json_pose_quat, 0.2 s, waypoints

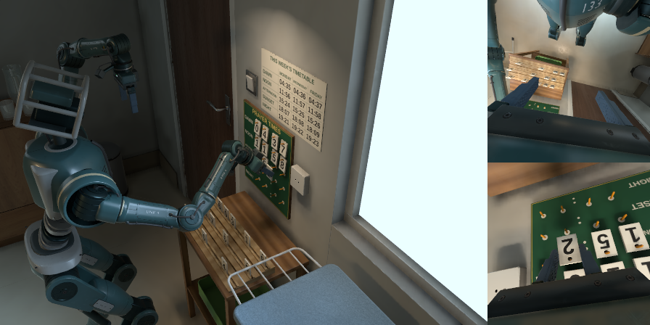R 713 -192 961, 71 -2 -70, 4 100 0, 39. L 284 46 1265, 0 0 -100, 0 100 0, 110. Camera -58 -1370 1930, 41 73 -55, 86 -50 -2
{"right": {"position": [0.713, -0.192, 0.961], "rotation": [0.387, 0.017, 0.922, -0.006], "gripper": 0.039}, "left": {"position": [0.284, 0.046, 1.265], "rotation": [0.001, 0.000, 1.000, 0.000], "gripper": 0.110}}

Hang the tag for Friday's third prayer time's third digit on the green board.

{"right": {"position": [0.722, -0.192, 0.962], "rotation": [0.388, 0.017, 0.922, -0.005], "gripper": 0.030}, "left": {"position": [0.285, 0.047, 1.265]}}
